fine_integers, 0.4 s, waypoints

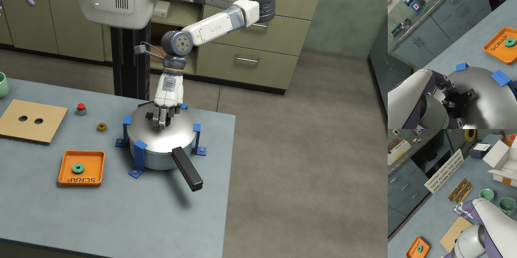R 483 -176 1155, 57 59 -58, 50 -80 -33, 96, tips 15 -12 123, 21 106 124, 4 106 125, -13 107 122, -28 104 102. L 579 276 938, 0 0 -100, -100 -2 0, 43, tips 14 -17 124, 24 -74 125, 6 -75 125, -10 -43 56, -22 -42 51. Camera 1412 413 1777, -69 -3 -72, -14 99 9
48282,-17646,115478,-23556,-4593,-10188,9600,1495,-1203,12307,2111,10564,12424,394,10632,12533,-1255,10667,12163,-2809,10437,10222,57914,27601,93811,22399,-21994,37,4266,1425,-1683,12436,2365,-7388,12532,597,-7509,12539,-978,-4319,5560,-2212,-4213,5059

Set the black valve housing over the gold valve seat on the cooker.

48269,-17639,115462,-23552,-4592,-10189,9600,1492,-1200,12307,2112,10562,12425,393,10631,12533,-1256,10666,12164,-2810,10436,10223,57926,27606,93463,22508,-21893,40,2845,1518,-3483,12138,2262,-6635,12440,590,-6613,12323,-987,-4341,5547,-2148,-4132,5103
